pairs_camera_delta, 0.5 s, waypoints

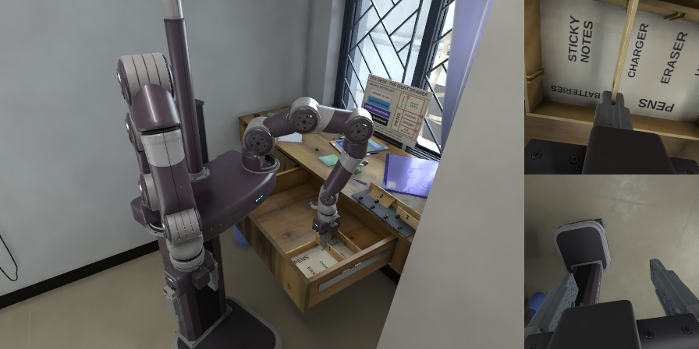R -153 285 732, 1 85 53, -64 41 -65, 94. L 243 265 1232, 3 87 49, -86 27 -42, 3. Base. Camera 1696, -1 -84 -54

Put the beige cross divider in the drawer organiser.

R: position x=+0 y=+0 z=+0 | L: position x=-2 y=+2 z=+3 rotation rx=+1.9 ry=-0.5 rz=+0.9 grip=-3 | base forward=+0 left=+0 turn_left=+0.0
